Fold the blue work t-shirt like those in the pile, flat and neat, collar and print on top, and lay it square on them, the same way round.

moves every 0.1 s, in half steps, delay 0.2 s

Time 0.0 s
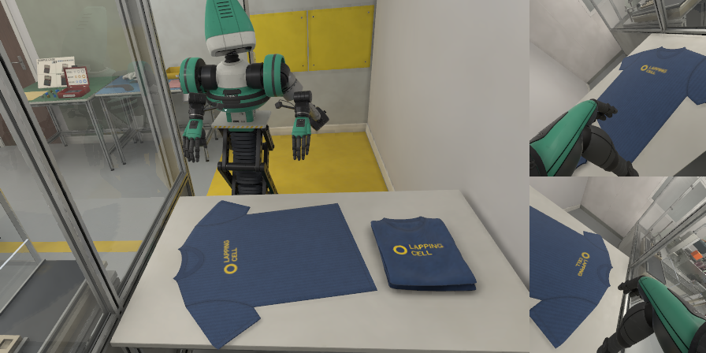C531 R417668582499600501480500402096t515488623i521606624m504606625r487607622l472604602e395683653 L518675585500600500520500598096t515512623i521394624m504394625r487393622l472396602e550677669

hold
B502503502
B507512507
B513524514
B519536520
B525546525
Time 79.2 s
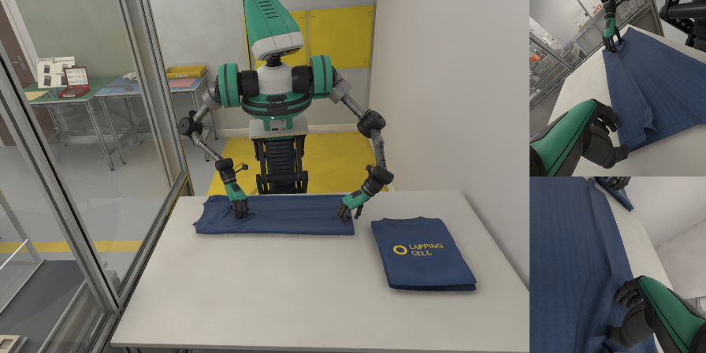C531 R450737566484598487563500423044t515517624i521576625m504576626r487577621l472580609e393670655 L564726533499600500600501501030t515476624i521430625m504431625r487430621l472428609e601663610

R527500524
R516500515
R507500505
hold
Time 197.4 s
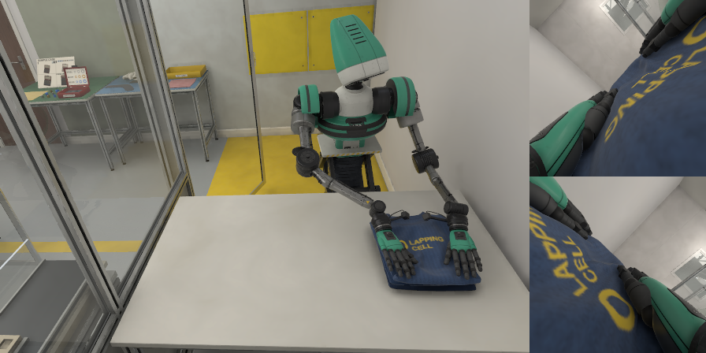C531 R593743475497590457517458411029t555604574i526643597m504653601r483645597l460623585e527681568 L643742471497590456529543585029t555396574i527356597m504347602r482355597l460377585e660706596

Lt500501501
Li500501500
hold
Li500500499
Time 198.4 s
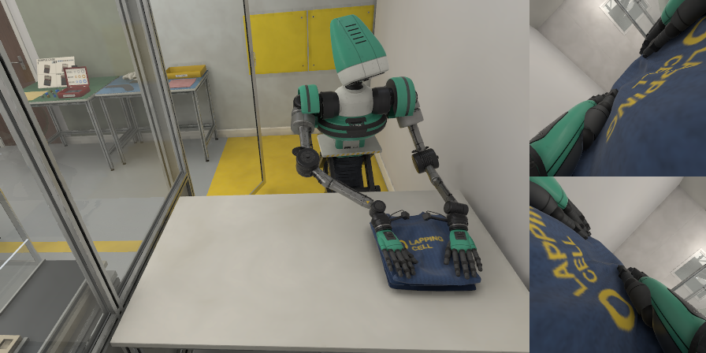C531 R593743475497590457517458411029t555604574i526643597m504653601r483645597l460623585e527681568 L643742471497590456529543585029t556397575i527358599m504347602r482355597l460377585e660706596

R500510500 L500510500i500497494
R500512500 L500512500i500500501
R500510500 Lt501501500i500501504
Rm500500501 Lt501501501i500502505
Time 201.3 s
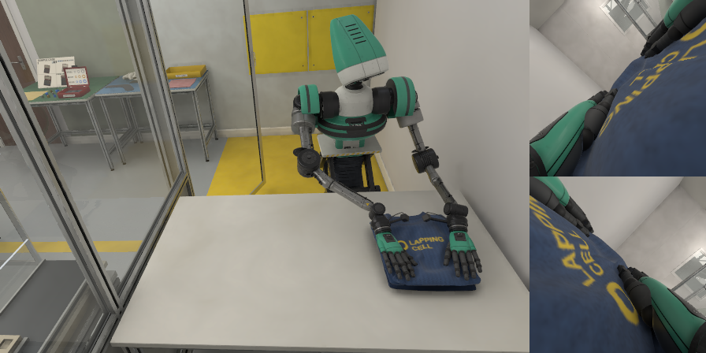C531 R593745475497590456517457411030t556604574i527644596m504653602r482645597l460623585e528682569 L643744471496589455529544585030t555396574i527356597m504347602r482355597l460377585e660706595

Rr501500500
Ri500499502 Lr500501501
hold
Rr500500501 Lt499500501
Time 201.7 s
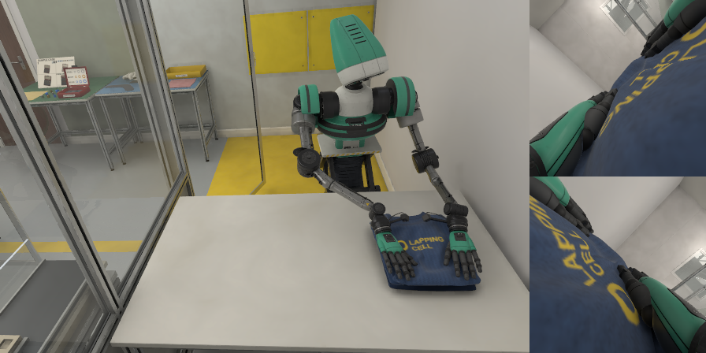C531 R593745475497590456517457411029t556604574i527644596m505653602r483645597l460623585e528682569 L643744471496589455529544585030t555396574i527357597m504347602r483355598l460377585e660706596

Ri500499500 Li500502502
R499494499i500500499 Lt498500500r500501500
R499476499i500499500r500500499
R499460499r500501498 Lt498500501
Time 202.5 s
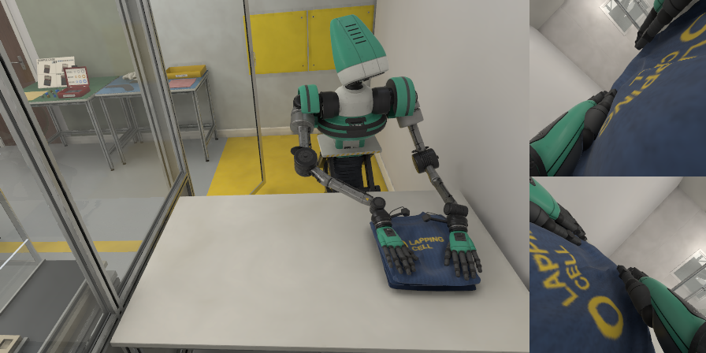C531 R593736475497590456517457411029t556604575i527643597m505653602r483643600l460623585e524679567 L643744471496589455529544585029t553395574i527357597m504347602r482356597l460377585e660706596

R501474555 Li500502502
R503480572i500500499
R503484582e461502510 Lt499500501
R503492582501502501500i500500499e468504509 Lr501500501
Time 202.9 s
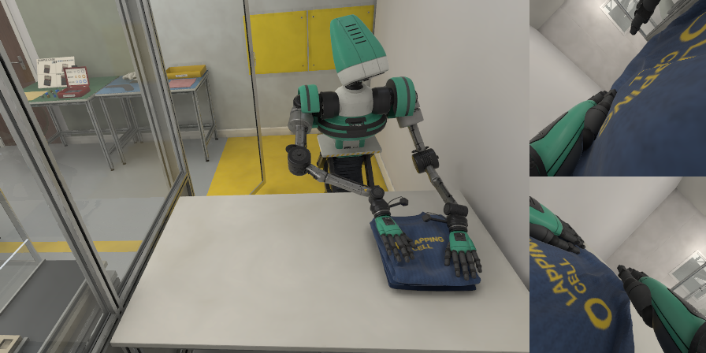C531 R593731485497590456517457411029t555604574i527644597m505653602r483642601l460623585e517679568 L643744471496589455529544585029t552395574i527357597m504347602r482355597l460377585e660706596

R504498577501504501500i500500501e480508510
R505508573501506501500i500500501e490516509
R505510565501506501500e496516511
R506514561501508501500i500501499e501518510
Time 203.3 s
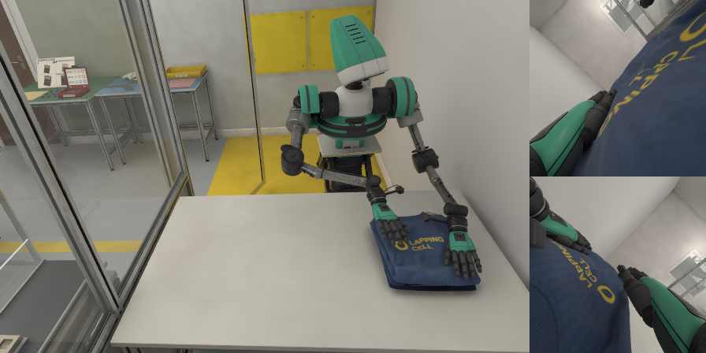C531 R594729501496590456514457411030t556604574i527644596m505653602r483642601l460623585e512680570 L643744471496589455529544585029t552395574i527357596m504347602r483355597l460377585e660706596

R507514556501508501500e505518509
R507518550501506501500e507518507
R506518543500504500500e507516507 Lr500501500
R505512530500504500500
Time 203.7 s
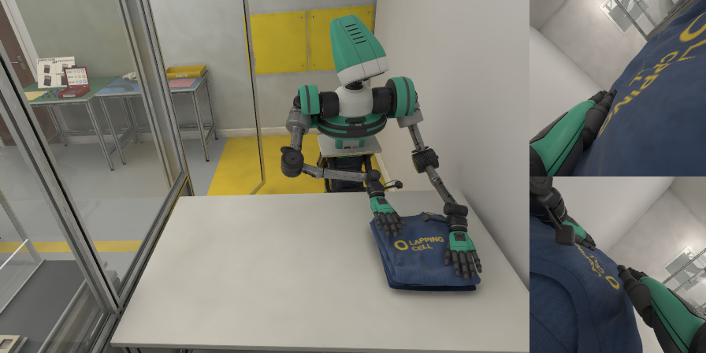C531 R595732512494590457511457410030t556604574i527645596m505653602r483642601l460623585e512683572 L643744471496589455529544585029t552395574i527357596m504347602r483355597l460377585e660706596

Li500502503
hold
hold
hold
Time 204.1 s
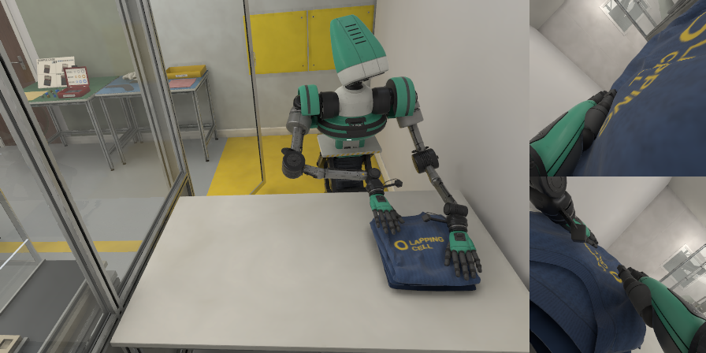C531 R595734517493590456509457410030t556604574i527645595m505653602r483642601l460623585e513685573 L643744471496589455529544585029t552395574i527356597m504347602r482355597l460377585e660706596

hold
R500506500 Lr500500501
R500512500
R501516501 Li500503502
R501516501
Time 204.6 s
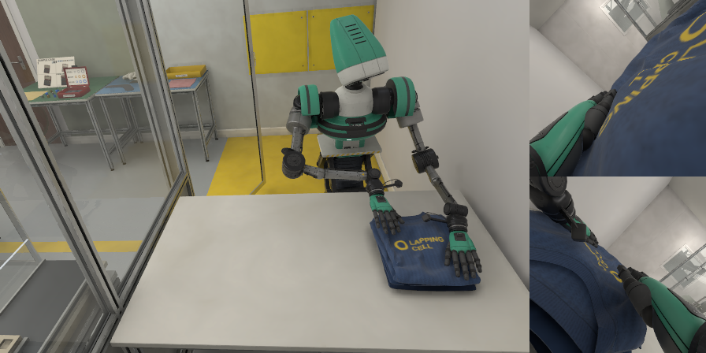C531 R595734517493590457509457410030t556604574i527645595m505653602r483642601l460623585e513685573 L643744471496589455529544585029t552395574i527356597m504347602r482355597l460377585e660706596

R501516501
R500518500
R497518500
R494520500
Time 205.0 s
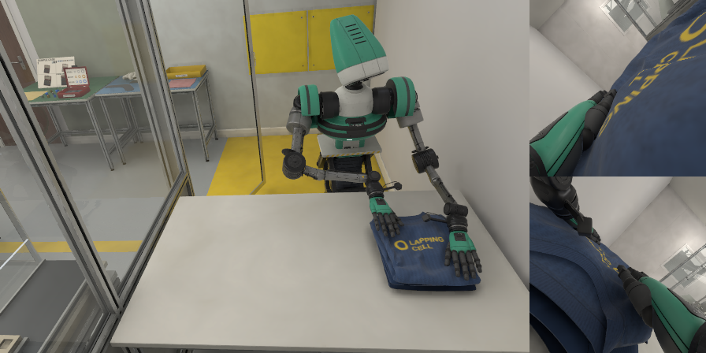C531 R595738517493590457509457410030t556604574i527645595m505653602r483642601l460623585e513687574 L643744471496589455529544585029t552395574i527357596m504347602r482355597l460377585e660706596

R494518500
R493518498
R494516500 Li500502503r499501501
R494516500
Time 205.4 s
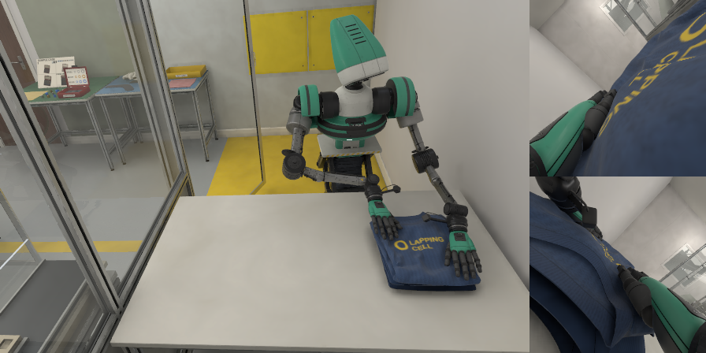C531 R594742518493590457509457410030t556604574i527645595m505653602r483642601l460623585e513688575 L643744471496589455529544585029t552395574i527357596m504347602r482355597l460377585e660706596

R497514500
R499514499r499503496
Rr499504495 Li501502503
R500504500r499504495 Lr501500500
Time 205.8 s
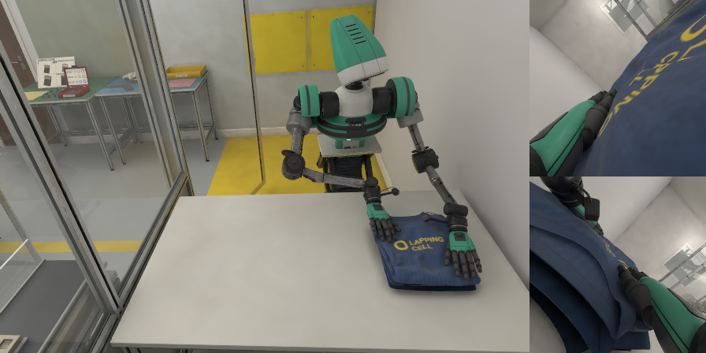C531 R593744518493590456509457410030t556604574i527645595m505653602r483643600l460623585e513689576 L643744471496589455529544585029t552395574i527357597m504347602r482355598l460377585e660706596

Rr499504494
Rr499503495
Rt500500501m500501500r499503494 Li500502502
Rr499503494
Rm500500501r499504492
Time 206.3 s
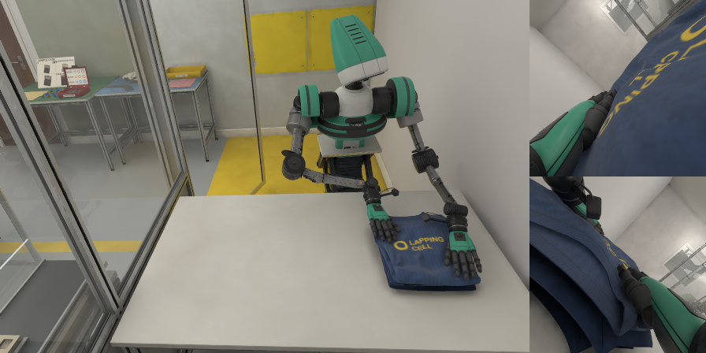C531 R593745518493590456509457410030t556604574i527645595m505653602r482645597l460623585e513690576 L643744471496589455529544585029t552395574i527357597m504347602r482355597l460377585e660706596

Rm500499501r499504492
Rr500504491
Rm500500499r500501498
R500504497m500499500r501497504
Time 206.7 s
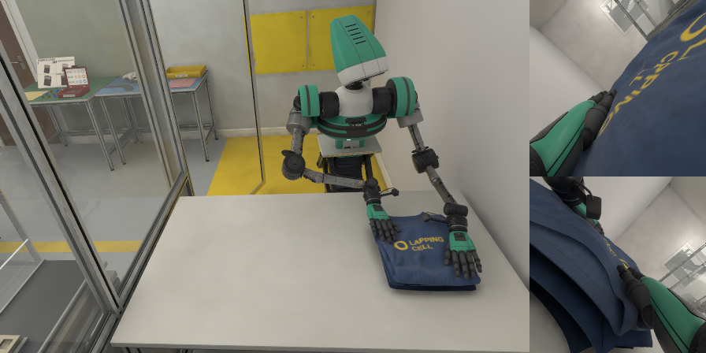C531 R593745518493590456509457410031t556604575i527645595m505654602r481648593l460623585e513690576 L643744471496589455529544585029t552395574i527357597m504347602r482355597l460377585e660706596

R500508497
Rr501496506
R500504500t499501500 Li500502502
R500504500r500497503
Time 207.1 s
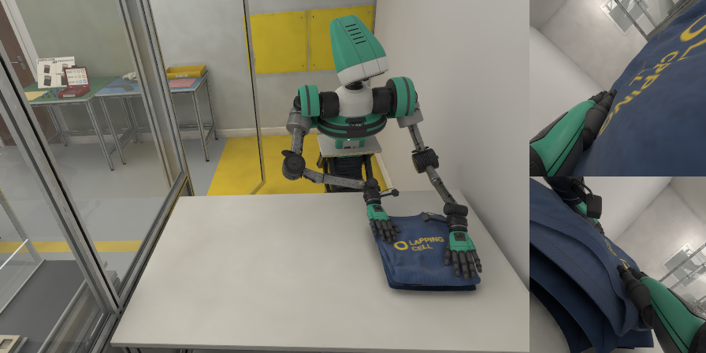C531 R593746518493590456509457410030t556604575i527645595m505654601r482647594l460623585e513690576 L643744471496589455529544585029t552395574i527357597m504347602r482355597l460377585e660706596

Rt501500500m500500502
Rt497501500
Rt500500501i501499500
hold
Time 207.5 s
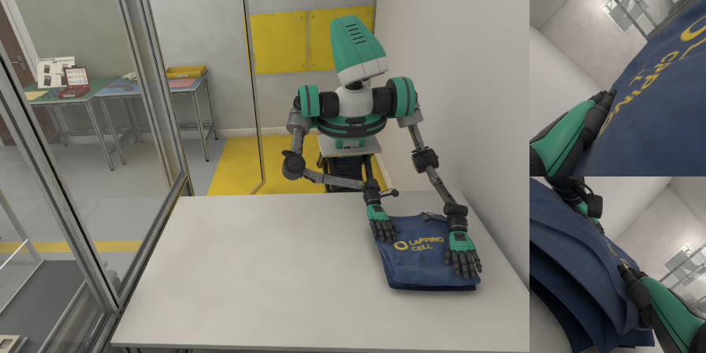C531 R593746518493590456509457410030t555604574i527645595m505654601r483645597l460623585e513690576 L643744471496589455529544585029t552395574i527357597m504347602r482355597l460377585e660706596

Ri500497501
Rt501500500i500497502m499499501
R500500500i500497503 L501506499
R500486500m499499500e496488493 L501496499
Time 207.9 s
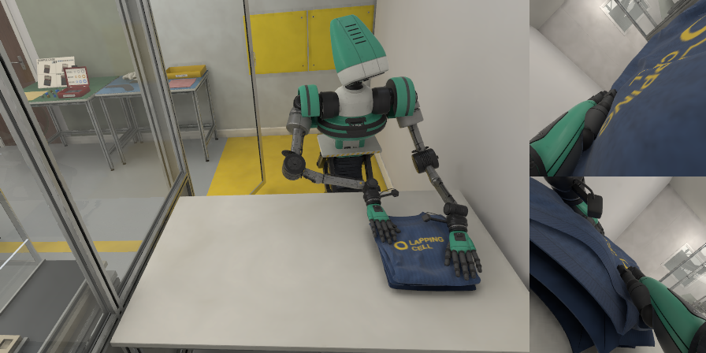C531 R594746518493590456509457410030t555604574i527644595m505654602r483645597l460623585e513690576 L643744471496589455529544585029t552395574i527357597m504347602r482355597l460377585e660706596

R500470500i500498503m500499501r499499501 L500482500
R500454500t500500501 L501470499
R500448500i500501500m500500499r500501500 L501462499i500501500
R499446499i500502499 L500456500t503500500i500499499
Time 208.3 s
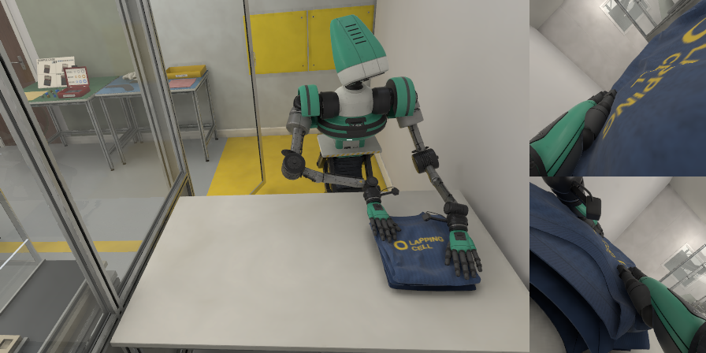C531 R594742518493590457509457410028t556604574i527641598m504653602r482644598l460623585e512688575 L643742471497590456529543585028t552395575i527358598m504347602r483355598l460377585e660706596

R496448501t501500500m500501499e488478489 L499454501t504501499i500498498
R484446500t500500499i500501499 L499454501
R469446498t499500500 L500452506t501500500
R449448497t497501500 L499450514
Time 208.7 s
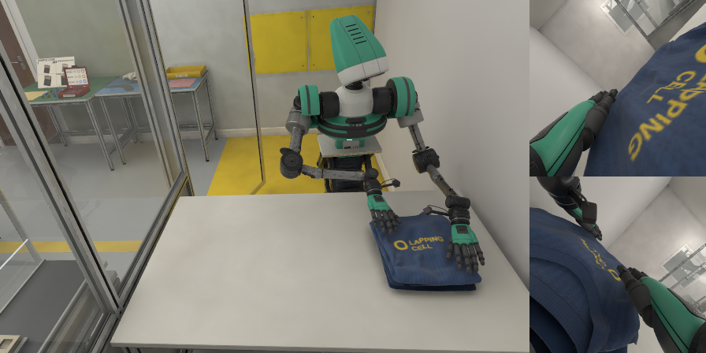C531 R593731518493590457509457410030t557603575i527643597m504654601r482645598l460623585e509683573 L643733471497590456529543585030t556396575i527357597m504347602r483355598l460377585e661706595

R435450496t494502500 L499448520t498499500
R428454497t498501500e431464518 L500448527t497499500
R427460496503500500500t502499500e431462521 L499448533t501500500
R427464496506502498500t503499500e432462526 L499448538t501500500
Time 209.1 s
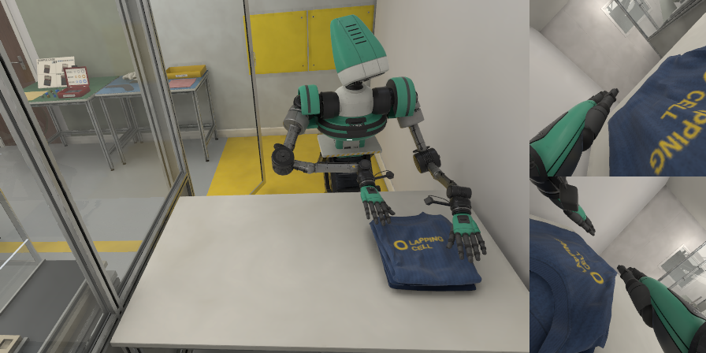C531 R582720517493590457509457410029t553605574i527644597m504654602r482645598l460623585e497678575 L643723474497590456529543585029t555396575i527357597m504347602r483355598l460377585e663706597

R429466496507502496500 L499450541
R428464494509502498500 L498450540503500500500
R427466496509502498500 L498454540506498500500
R425468494509502498500 L498456540510498502500t501500500
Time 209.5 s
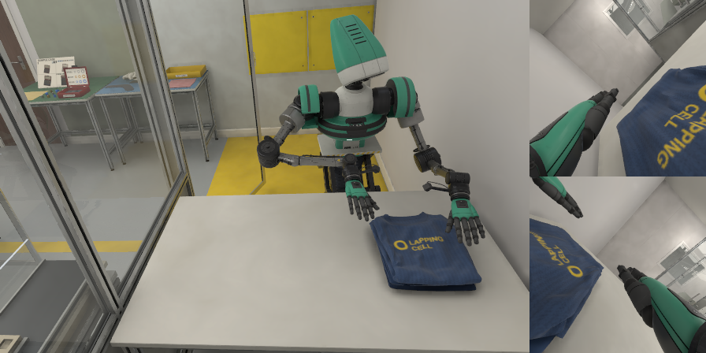C531 R567713516495591460507460409030t555604574i527644597m504654602r482645598l460623585e484671582 L643712482497590456529543585030t555396574i527357597m504347602r483355598l460377585e665708602

R424470495510502496500 L498458540513498502500e502498496
R424472495510502496500 L496456538514498501500t501500500
R424474495507502496500e456462550 L496458541514498501500t497499500
R425476494507502496500e460460549 L497460542514498501500
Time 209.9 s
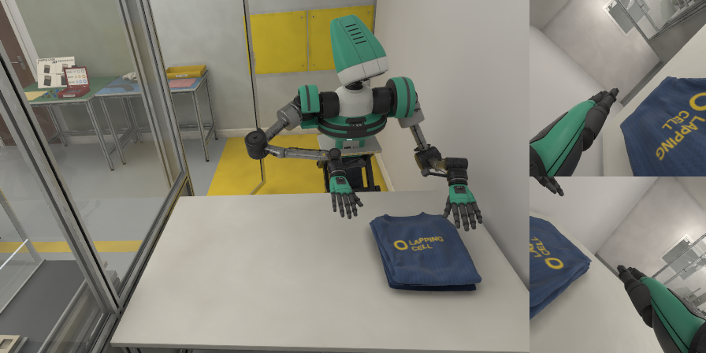C531 R552707515496594466505466406030t555604574i527644597m504654602r482645598l460623585e472664591 L643704490497592462527537589030t557396574i527357597m504347602r483355598l460377585e666708602

R425478494507502496500 L497464542513498502500t501500500
R427482493509502498500 L496468541513498502500t501500500
R428484494509502498500 L496468541513498502500
R431486494506502498500 L495470539511498501500
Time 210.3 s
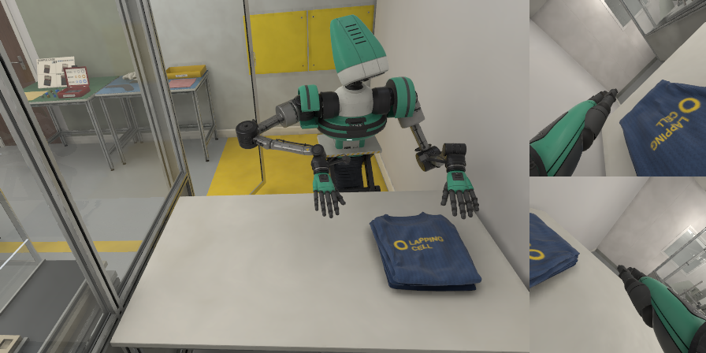C531 R536702514498596471503471404030t555604574i527644597m504654602r482645598l460623585e465657601 L642696499497595470526530592030t556396574i527357597m504347602r483355598l460377585e668707601

R435488496506502498500 L496474538511498501500
R439492498506502498500 L496478538511498501500t501501500
R444494497506502498500 L496480535510498502500
R449498497504502499500 L497482530508498501500t501500500
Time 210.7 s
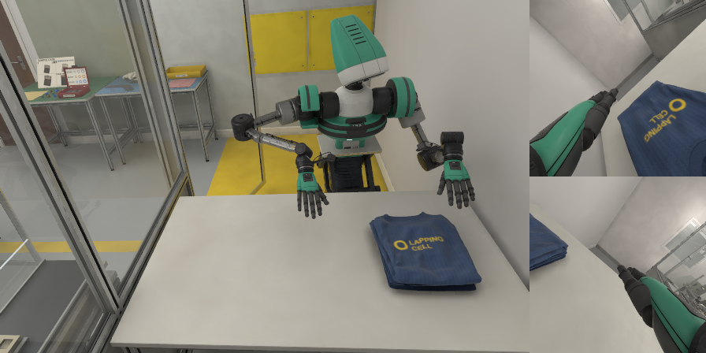C531 R524700514499597476502476403030t555604574i527644597m504654602r482645598l460623585e462653608 L641691507497597477524524594029t555396574i527357597m504347602r483355598l460377585e669706600

R456498496504502499500 L498484525508498501500
R473500497 L498490515t499499500
hold
Lt499500500
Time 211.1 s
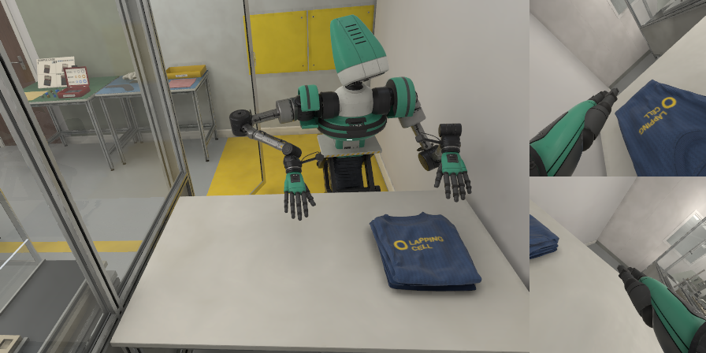C531 R513699513500598479500479402030t555604574i527644597m504654602r482645598l460623585e460651614 L641687514496598483522517596030t556396574i527357597m504347602r483355598l460377585e669705599

hold
L501502501
L499508501497502500500
L499516501494504500500
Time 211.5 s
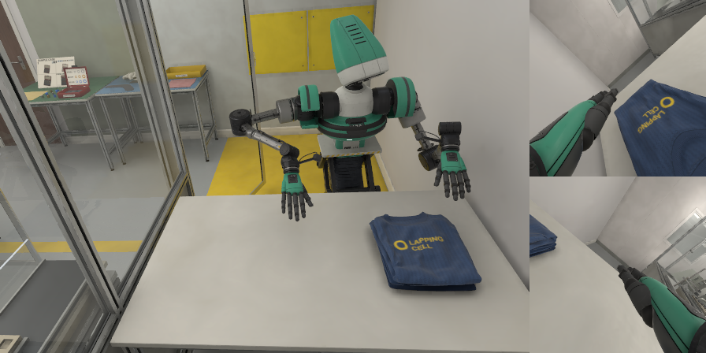C531 R512699513500598479500479402030t555604574i527644597m504654602r482645598l460623585e460651614 L641687514496599483522517596029t555396574i527357597m504347602r483355598l460377585e669705599

L499524499494504500500
L499528499494506500500
L499530499494506500500
L497532500493506501500
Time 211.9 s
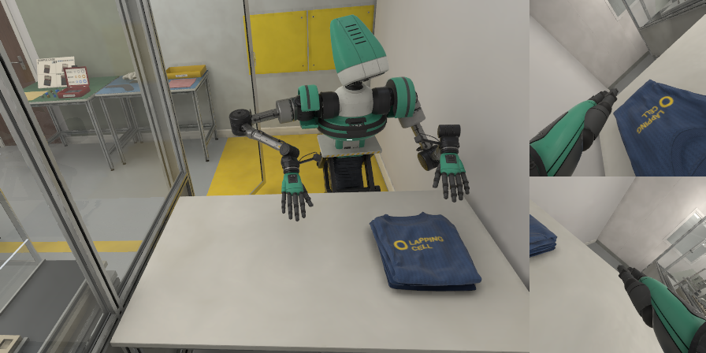C531 R512699513500598479500479402030t555604574i527644597m504654602r482645598l460623585e460651614 L641691514496598480525520595030t555396574i527357597m504347602r483355598l460377585e669707603

L497536500492506499500
L497538500492508499500
L499540499492508499500
L499542499492508499500
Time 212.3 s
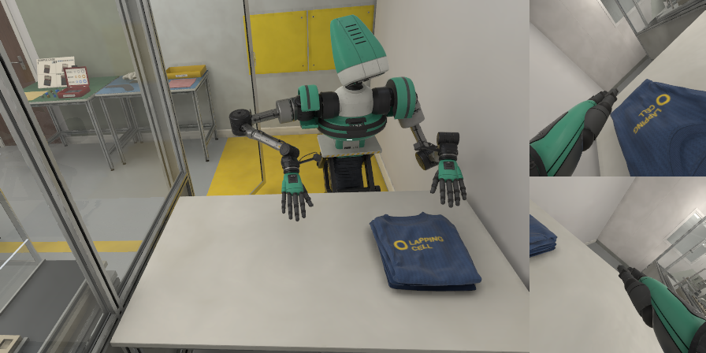C531 R512699513500598479500479402030t555604574i527644597m504654602r482645598l460623585e460651614 L640698514495597476529525592030t555396574i527357597m504347602r483355598l460377585e669710610

L499544499490508501500
L499544499490508501500
L499546499490508501500e492510539
L499546499489508499500e492510536
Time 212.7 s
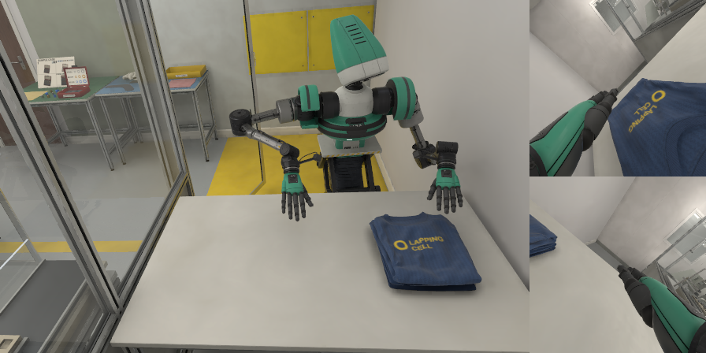C531 R512699513500598479500479402030t555604574i527644597m504654602r482645598l460623585e460651614 L639706513493595470535531589030t555396574i527357597m504347602r483355598l460377585e669712618

L499546499489508499500e496506535
L500546500492508499500e501504531
L500546500490510501500e501502528
L500548500490510501500
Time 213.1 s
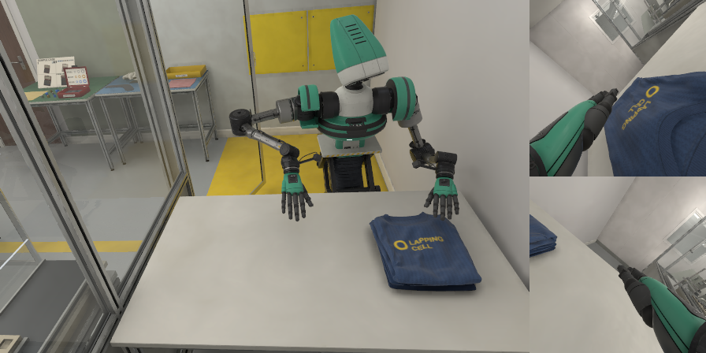C531 R512699513500598479500479402030t555604574i527644597m504654602r482645598l460623585e460651614 L639716512492593464540537584030t555396574i527357597m504347602r483355598l460377585e669714625

L500546497492506499500
L500542497494504500500
L500542497
L500542497
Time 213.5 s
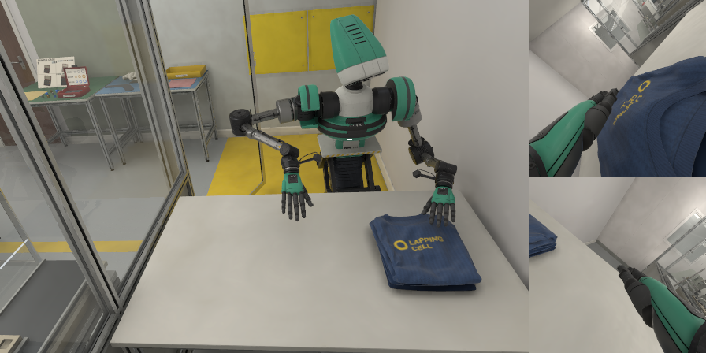C531 R512699513500598479500479402030t555604574i527644597m504654602r482645598l460623585e460651614 L639725512489590458544542579030t555396574i527357597m504347602r483355598l460377585e669714630

L499540499
L499538499
L500536500
L500534500
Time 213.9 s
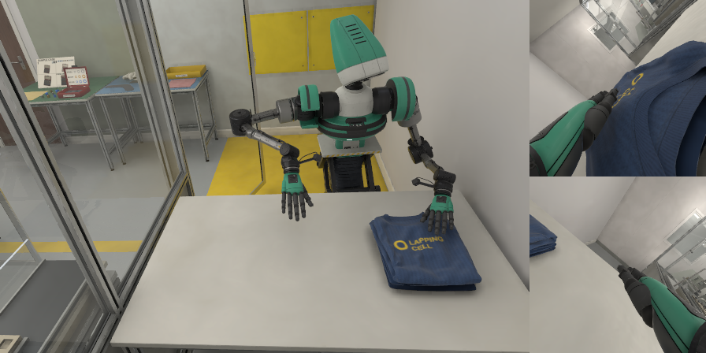C531 R512699513500598479500479402030t555604574i527644597m504654602r482645598l460623585e460651614 L639733511489590458545542579030t555396574i527357597m504347602r483355598l460377585e669714631

L500532500
L501530501
L501524501
L501522501
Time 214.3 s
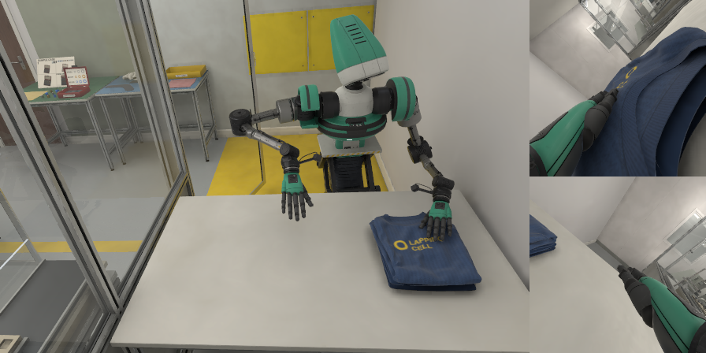C531 R512699513500598479500479402030t555604574i527644597m504654602r482645598l460623585e460651614 L639740511489590458545542579030t555396574i527357597m504347602r483355598l460377585e668714631

L500514500
hold
hold
hold
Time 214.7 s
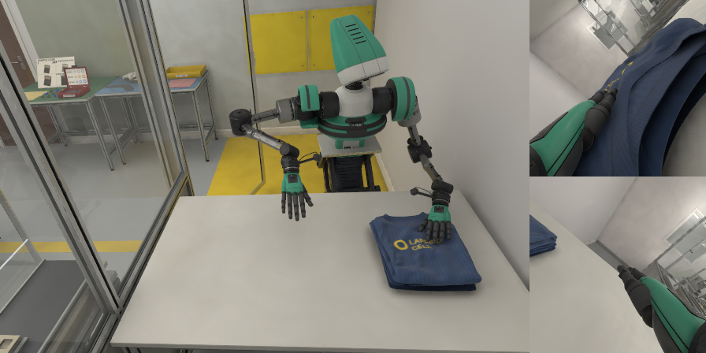C531 R512699513500598479500479402030t555604574i527644597m504654602r482645598l460623585e460651614 L639743511488590457544543579030t555396574i527356596m504346602r483355598l460377585e668714632

L500508500t501501501m501500501
L500512500t501501502i500501502
L500512500m501501501
Li499502503
Li500501501
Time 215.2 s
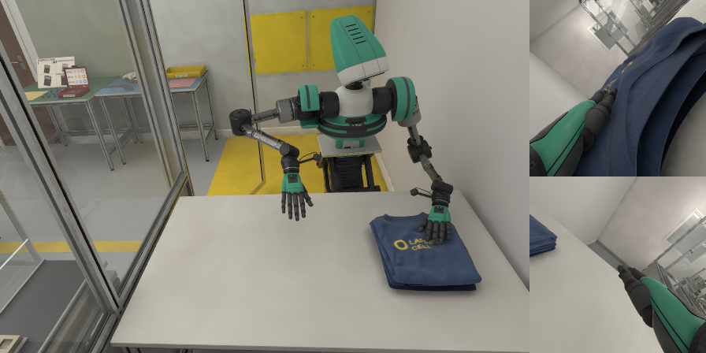C531 R512699513500598479500479402030t555604574i527644597m504654602r482645598l460623585e460651614 L639744511488589457544544578030t555396573i527355595m504346601r483355598l460377585e668714632

Lt502502502
Lm500501501
Li500500499
L503508500t501502503i500500498
L503498500i500500498m500501501
L500486500i500500498
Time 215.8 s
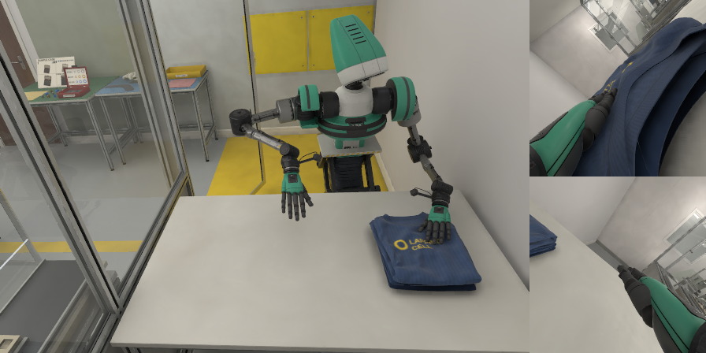C531 R512699513500598479500479402030t555604574i527644597m504654602r482645598l460623585e460651614 L638744511487589457544544578030t556396574i527356597m504346602r483355598l460377585e668714632

L500474500i500499497
L501462499t502502501i500498496e495502494
L501452499t501500500i500497495
L499448499t499499498i500498497m500499500
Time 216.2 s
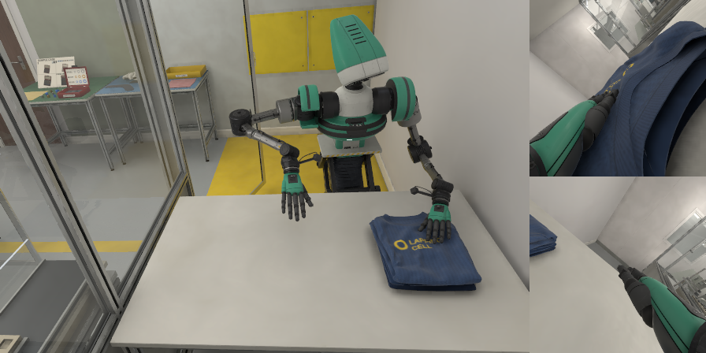C531 R512699513500598479500479402030t555604574i527644597m504654602r482645598l460623585e460651614 L638741511488590458544543579030t556397576i527358599m504347602r483355598l460377585e669714632

L500448500501498499500t499498498i500499498
L500446500504496499500
L500442500506494500500m500500499
L499438501508492501500m500499498
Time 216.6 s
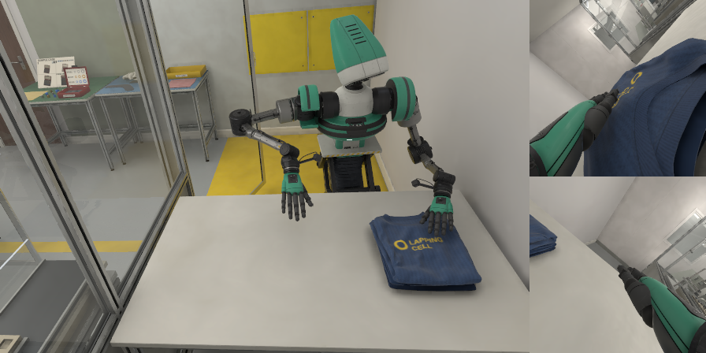C531 R512699513500598479500479402030t555604574i527644597m504654602r482645598l460623585e460651614 L639730511489590458544542579030t556397575i526358599m504346602r483355598l460377585e668714630

L499438501511492501500t501500500m500500499
L500438503511490501500
L503438503511490501500t499500500m500501501
L501438504511490501500t497499500
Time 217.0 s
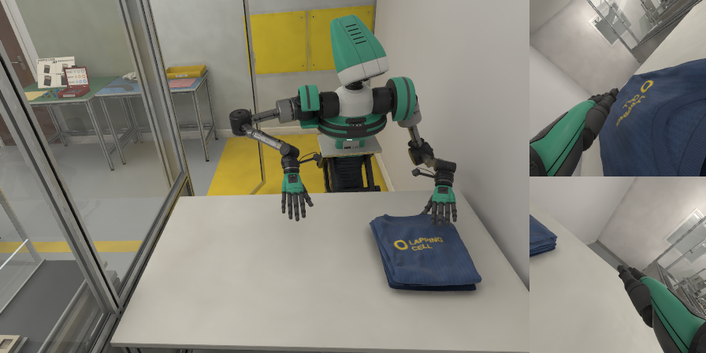C531 R512699513500598479500479402030t555604574i527644597m504654602r482645598l460623585e460651614 L639718511491593464540537584029t557397574i526359600m504346601r483355598l460377585e668714624

L502438506513492499500
L502440509513492499500t499499500
L502440509511492501500e498488456
L502444509510490499500
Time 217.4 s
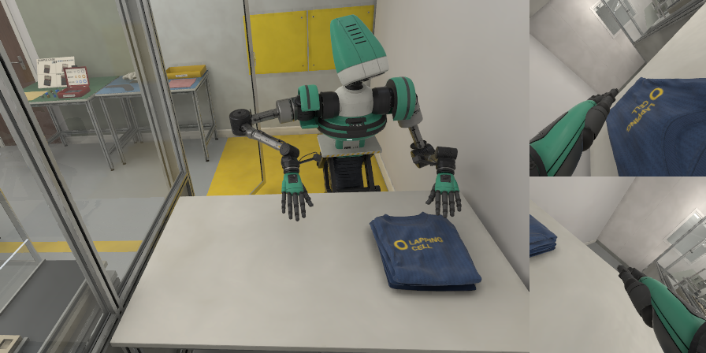C531 R512699513500598479500479402030t555604574i527644597m504654602r482645598l460623585e460651614 L640706513494596471534529589028t554396575i526359600m504347602r483355598l460377585e669712615

L504446507508492501500
L504450507508492501500t501500500
L504454507508492501500t499500500
L502458509508494501500
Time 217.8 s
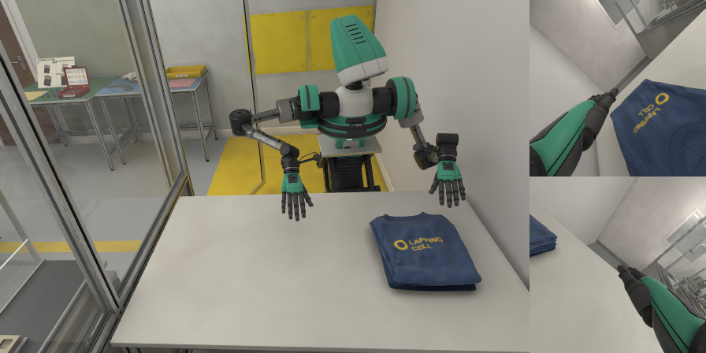C531 R512699513500598479500479402030t555604574i527644597m504654602r482645598l460623585e460651614 L640694515495597477528524593029t556396574i526359600m504347602r483355598l460377585e669709606

L502462506507494499500
L502468506506496500500
L503480503
L501492501503498500500
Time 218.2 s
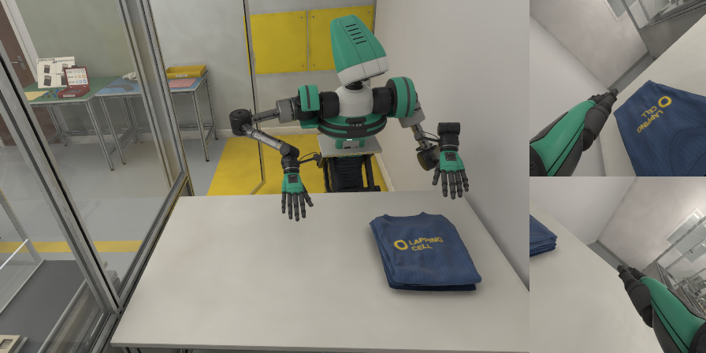C531 R512699513500598479500479402030t555604574i527644597m504654602r482645598l460623585e460651614 L641686516496598482523518596028t555396574i526359600m504347602r483355598l460377585e669705600

hold
L500500500500500500500
Lt501500500i500500499
Lt511508505i499505505m500502503
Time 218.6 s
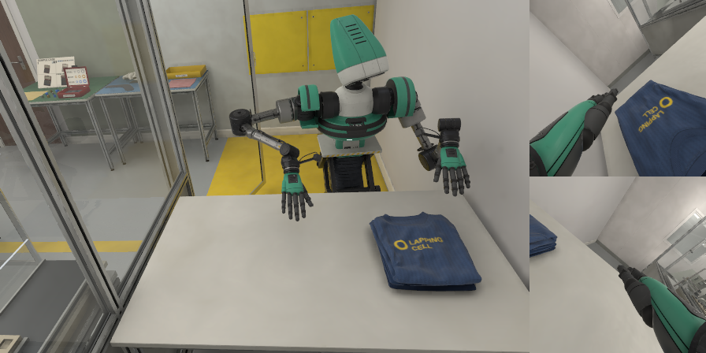C531 R512699513500598479500479402030t555604574i527644597m504654602r482645598l460623585e460651614 L641685517496599483522517596029t555396574i526359600m504347602r483355598l460377585e669704599

Lt523533520i498515513m500513511r501505506l501501502
Lt513562538i496520515m500524517r503517515l503503504
Lt479584544i496526515m499537518r504523517l507509510
Lt442584529m499531511r503524514l510515514
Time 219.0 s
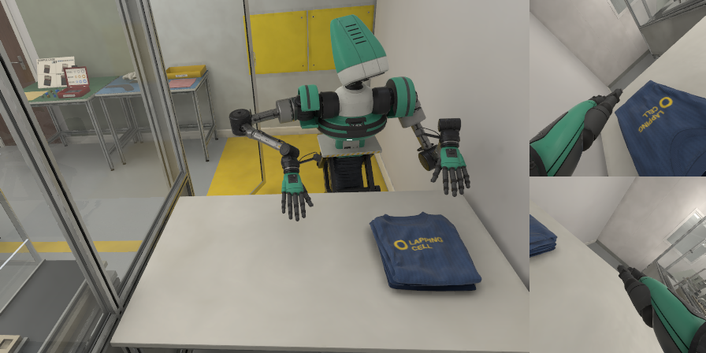C531 R512699513500598479500479402030t555604574i527644597m504654602r482645598l460623585e460651614 L641685517496599483523517596037t573415587i524372612m504355610r483358601l461377586e669705599

Lt450555512m500521506r502519509l507512510
Lt468528498r501514506
Lt487510497m500503501l502504503
Rr500502498 Li500497499
